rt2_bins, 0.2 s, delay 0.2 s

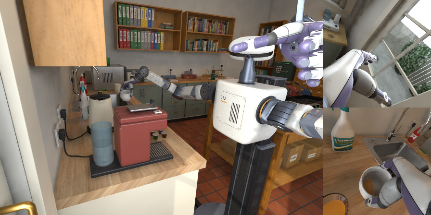R 482 -687 159, 25 10 -96, 63 -77 8, 81, tips 15 2 125, 20 100 126, 3 96 126, -12 94 122, -27 94 108. L 519 411 486, 96 -12 -25, -11 -99 4, 96, tips 15 12 123, 21 -106 124, 4 -106 125, -13 -107 122, -28 -104 102. Base. Camera 770 593 478, -40 -86 -31, -91 41 3

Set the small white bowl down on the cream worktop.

0 128 125 100 138 122 111 81 128 128 128 128 128 128 128 128 128 128 128 128 128 128 128 128 128 128 128 128 128 0 128 128 128 128 128 128 128 128 128 128 128 128 128 128 128 128 128 128
